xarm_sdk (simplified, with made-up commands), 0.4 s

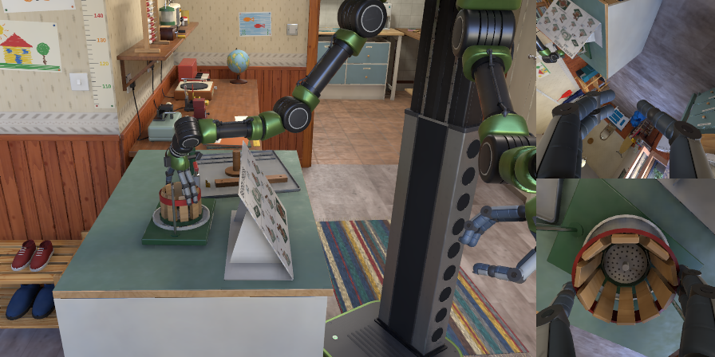R 674 -364 116, 0 -1 -100, -16 99 0, 126, tips 0 -76 144, 12 74 146, -12 74 146. L 575 637 395, 38 -66 -64, 30 75 -59, 30, tips 0 24 145, 12 -23 147, -12 -23 147. Base. Camera 1191 1014 790, -49 -78 -39, -85 52 2
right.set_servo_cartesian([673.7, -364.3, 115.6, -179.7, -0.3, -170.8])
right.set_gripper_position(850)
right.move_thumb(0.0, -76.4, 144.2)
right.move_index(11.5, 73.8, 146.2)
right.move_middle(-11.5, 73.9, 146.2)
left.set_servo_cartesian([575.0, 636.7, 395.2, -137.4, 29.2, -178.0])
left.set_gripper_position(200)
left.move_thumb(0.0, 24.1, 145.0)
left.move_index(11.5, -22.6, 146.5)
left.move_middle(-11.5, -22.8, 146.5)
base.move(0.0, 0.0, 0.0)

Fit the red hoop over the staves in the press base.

right.set_servo_cartesian([673.6, -364.2, 131.5, -179.5, -0.4, -170.8])
right.move_thumb(0.0, -84.2, 139.6)
right.move_index(11.5, 82.6, 141.6)
right.move_middle(-11.5, 82.4, 141.8)
left.set_servo_cartesian([575.1, 636.7, 395.3, -137.3, 29.1, -178.0])
left.set_gripper_position(201)
left.move_thumb(0.0, 24.2, 145.0)
left.move_index(11.5, -23.1, 146.4)
left.move_middle(-11.5, -22.5, 146.4)
base.move(0.1, 0.2, 0.0)
